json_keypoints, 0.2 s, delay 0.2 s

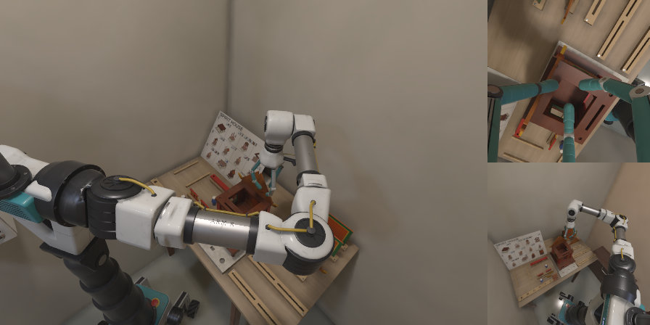R 406 -474 330, 1 -1 -100, -84 54 -1, 32, tips 0 -22 199, 19 11 199, -19 11 200. Base. Camera -206 -522 1037, 70 16 -69, 29 -96 7
{"arm": {"points": [404.3, -472.5, 450.1, 427.5, -487.6, 330.5, 383.7, -459.7, 329.8], "thumb": [0.0, -22.4, 199.2], "index": [19.3, 11.1, 199.3], "middle": [-19.5, 11.4, 199.5]}, "base": [0.0, 0.0, 0.000]}

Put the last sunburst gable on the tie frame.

{"arm": {"points": [348.7, -550.4, 383.4, 371.7, -564.4, 263.6, 327.6, -536.7, 263.2], "index": [19.4, 11.0, 199.3], "middle": [-19.6, 11.4, 199.5]}, "base": [-0.2, 0.0, 0.000]}
